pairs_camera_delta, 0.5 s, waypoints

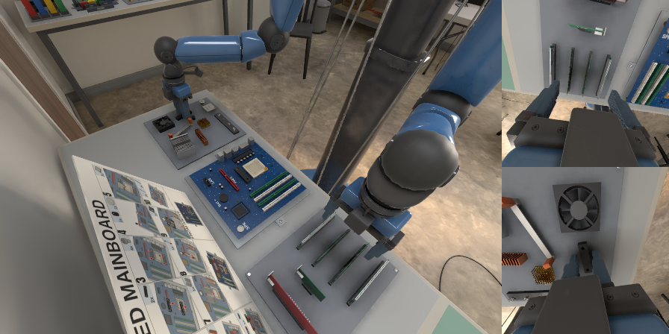R -252 -204 837, -3 62 78, -72 -55 41, 28. L 199 129 452, -3 62 78, -62 -63 47, 94. Base. Camera 556, 3 -62 -78

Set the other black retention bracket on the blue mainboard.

R: position x=+0 y=+0 z=+0 grip=-19 | base forward=+0 left=+0 turn_left=+0.0
